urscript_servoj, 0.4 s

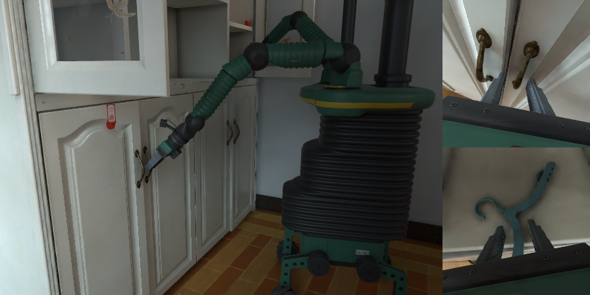R joints 45 44 -14 68 52 50 -74, 556 -651 977, 63 -8 -77, -13 -99 0, 44. L joints 22 83 13 62 -56 -10 29, 756 317 656, 72 -6 -70, -8 -100 0, 40. Torso joints 560. Base. Camera 207 1498 1031, 22 -95 -23, -98 -22 0
servoj([0.7801, 0.7751, -0.2513, 1.1800, 0.9054, 0.8682, -1.2849]) # right
rq_move(153) # right
servoj([0.3843, 1.4465, 0.2242, 1.0735, -0.9842, -0.1728, 0.5114]) # left
rq_move(162) # left
set_torso([0.560])
set_base([0.000, 0.000, 0.0000])

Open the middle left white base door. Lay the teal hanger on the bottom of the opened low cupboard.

servoj([0.7799, 0.7768, -0.2525, 1.1760, 0.9035, 0.8723, -1.2811]) # right
rq_move(254) # right
servoj([0.3844, 1.4461, 0.2270, 1.0723, -0.9872, -0.1684, 0.5129]) # left
rq_move(255) # left
